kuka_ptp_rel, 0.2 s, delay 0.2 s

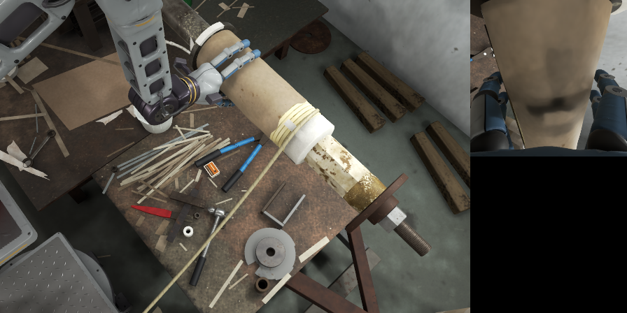R joints 7 59 122 -4 -66 -1, 805 -56 522, 91 -3 -41, 41 0 91, 126, tips 19 -76 146, 18 77 145, -18 76 145, -18 -77 145. Torso joints 584. Camera 379 -470 1321, 31 29 -90, 75 -66 5

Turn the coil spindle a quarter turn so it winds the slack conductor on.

GRIP(118.0)
SET_thumb({thumb_x 0.0, thumb_y 3.9, thumb_z 0.1})
SET_index({index_x 0.0, index_y -7.6, index_z -0.1})
SET_middle({middle_x 0.0, middle_y -7.1, middle_z -0.1})
SET_ring({ring_x 0.0, ring_y 6.3, ring_z -0.1})
